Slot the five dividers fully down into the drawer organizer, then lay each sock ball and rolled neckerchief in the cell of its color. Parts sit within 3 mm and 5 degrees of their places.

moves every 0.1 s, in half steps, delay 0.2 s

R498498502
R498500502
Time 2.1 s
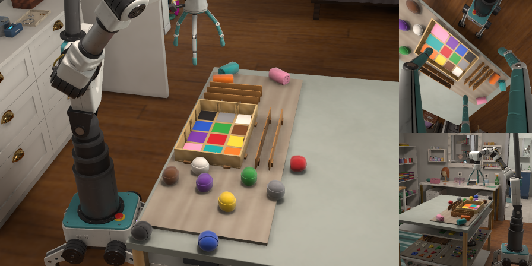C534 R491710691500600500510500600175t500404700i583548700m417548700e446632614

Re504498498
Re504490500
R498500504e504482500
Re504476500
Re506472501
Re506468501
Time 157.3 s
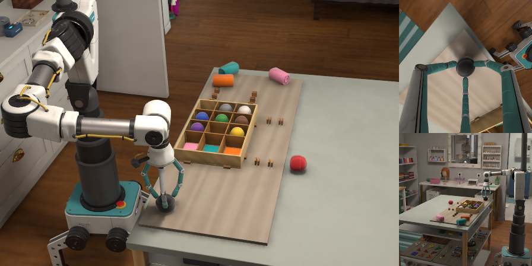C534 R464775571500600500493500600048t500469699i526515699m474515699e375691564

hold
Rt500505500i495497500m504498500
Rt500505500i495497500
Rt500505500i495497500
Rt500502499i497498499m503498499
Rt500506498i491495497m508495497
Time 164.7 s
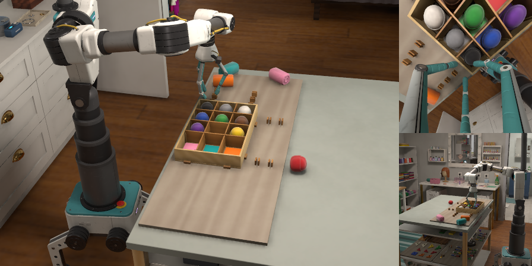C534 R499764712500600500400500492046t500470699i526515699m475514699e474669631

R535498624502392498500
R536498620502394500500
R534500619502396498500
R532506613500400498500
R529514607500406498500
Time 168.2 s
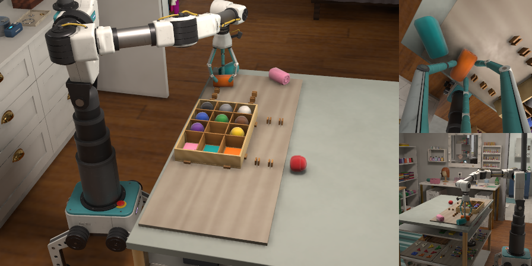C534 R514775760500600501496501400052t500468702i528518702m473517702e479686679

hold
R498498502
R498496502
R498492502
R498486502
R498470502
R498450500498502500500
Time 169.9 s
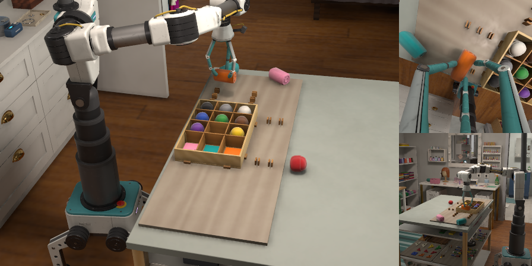C534 R515757733501600500459501409049t500469701i527515703m473515702e479672651

R499498367498556500500
R499498367498556500500
R501498368500556500500e457494396
R502498366500556502500e451496397
R501498368500556502500e446494403
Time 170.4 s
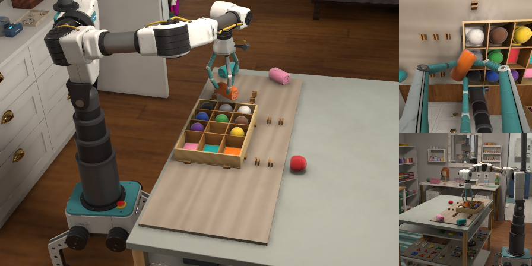C534 R515757704501600500425501433049t500469701i527515703m473515702e472670626

R499498367498554502500
R499498367498554500500
R499496367498556500500
R502498366498556500500
R502498366500556500500
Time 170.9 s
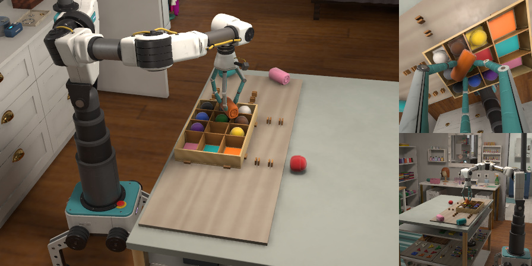C534 R515757674500600500405500469049t500469701i527515703m473515702e461669605

R501500368500554500500
R501502374498552500500e441506443
R499508398498542502500
R500514430498530502500
R499512464498516500500
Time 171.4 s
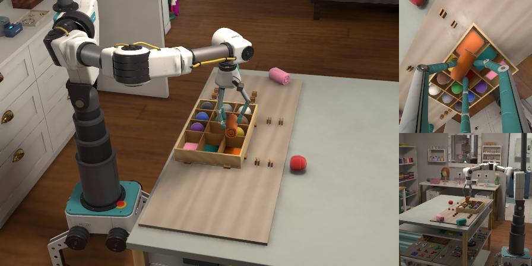C534 R516757645500600500401500510049t500469701i527515703m473515702e447671589

hold
hold
hold
R498496502500500500500
hold
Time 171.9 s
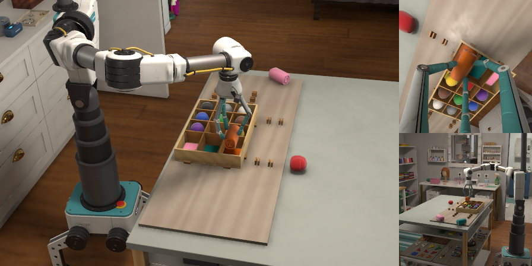C534 R516760635500600500403500524049t500469701i527515703m473515702e443672586

R498506502
R498520504
R498540504500502500500
R498554504
R498558502
R498554502
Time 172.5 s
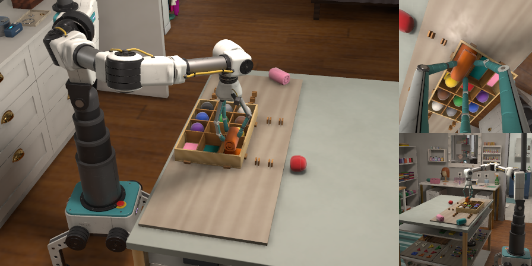C534 R516763635500600500403500524049t500469701i527515703m473515702e444673586

R498540502
hold
hold
hold
hold
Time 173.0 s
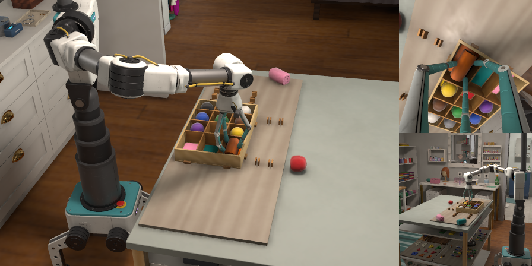C534 R516773635500600500403500524049t500469701i527515703m473515702e445678586

hold
hold
R498496504
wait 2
Rt500504499i497497499m502497499
Rt500499500i500500501m500500501
R498498502i501500500m499501500
Rt500499500i502501500m498501500
Rt500498500i502501499m498501499
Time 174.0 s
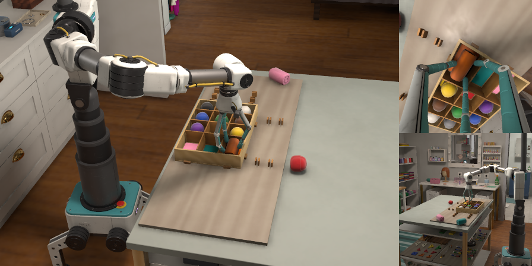C534 R516773636500600500403500525050t500468701i527516703m473515702e445678586

Rt500497500i503501500m497501500
Rt500495499i506503498m495502499
Rt500497499i503502498m498501499
Rt500497499i500500498m500500498
Rt500497499i498500498
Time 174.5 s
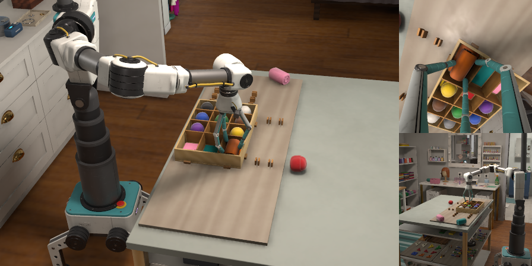C534 R515774636500600500403500524057t500466701i531517702m470517702e445678586

R498486502i497499498
R498466502i498500499m501500499
R498450502
R498440504t500502501
R498450504t500503500e492478497
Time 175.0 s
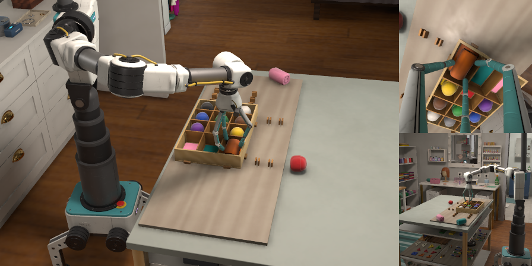C534 R515771636500600500403500525058t500463699i529517699m471517700e445677586

R498468502500500500500t500503500
hold
hold
hold
B500501500
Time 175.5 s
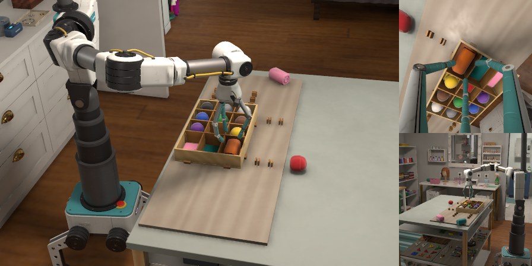C534 R515763636500600500403500525055t500466699i529517699m471517699e444673586

B502508500
B505520499
B509534499
R501494516 B513546499
B515555499
B516558498
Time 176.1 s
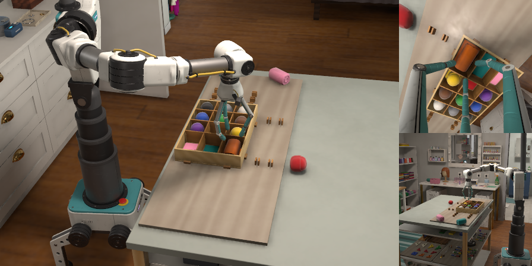C534 R518764641500600501403500525055t500466699i529517699m471517699e447673593

B515557498
B514551499
B512543499
B509531499
B505518500
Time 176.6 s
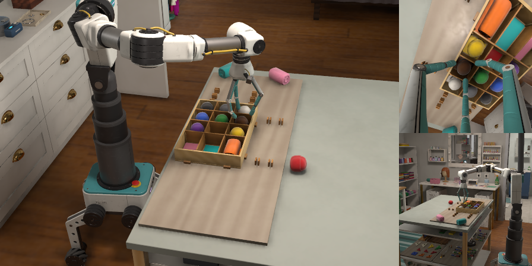C534 R529763673500600499403500525055t500466699i529517699m471517699e457673622

hold
hold
hold
hold
hold
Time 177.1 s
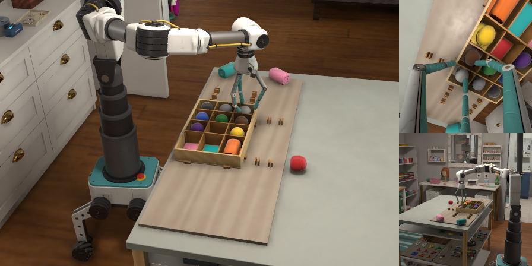C534 R532763680500600500403500525055t500466699i529517699m471517699e459673630

hold
hold
hold
hold
hold
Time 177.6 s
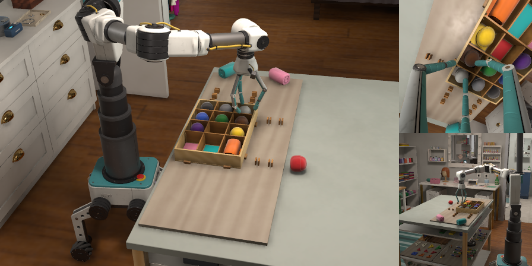C534 R532763680500600500403500525055t500466699i529517699m471517699e460673631

R496498520500502500500t500495500i504502500m495503500
R492498543500506500500t500494500i505503500
R489498581500512500500
R485496607500516500500
R483496627500518500500
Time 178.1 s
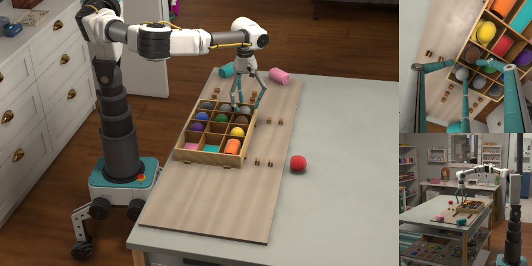C534 R531763684500600500404500527065t500461699i533519699m467519699e461673631

R482498633500520500500e557490559
R482498635500520500500e557486565
R480498635500520500500
R480496635500520500500
R480498635500520500500
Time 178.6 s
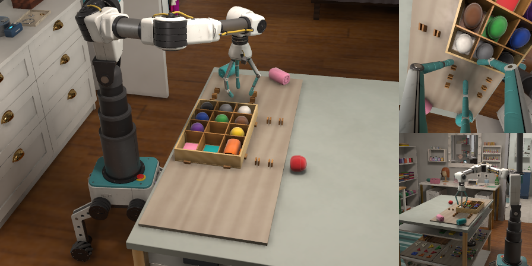C534 R529763711500600500409500540067t500460699i534520699m466520699e472671643

R482498635500520500500
R482498635502520500500
R480498635502520500500
R480498633502520500500e542494598
R480498633500520498500e539494606
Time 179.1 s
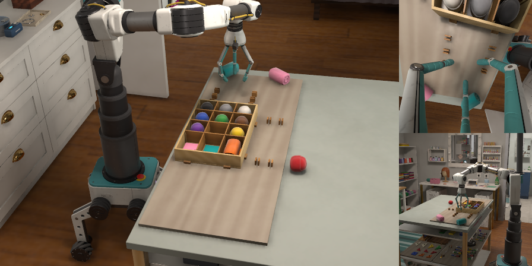C534 R525763740500600500416500554067t500460699i534520699m466520699e485669661

R482498633500520498500e533494607
R480500633500520500500e529506607
R483500629500520500500e523508606
R481508623500520500500e519514606
R484516611502518498500
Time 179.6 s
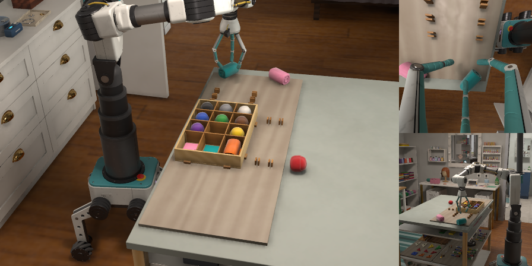C534 R522763768500600499425500566067t500460699i534520699m466520699e493668684

R487528581502512498500
R492534547
R496528522
hold
hold
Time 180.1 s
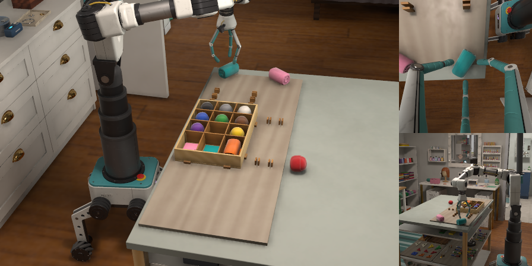C534 R519768786500600500432500573067t500460699i534520699m466520699e496671703

hold
R498510504500502500500
R500522504
R499532506
R500532504
R498522502
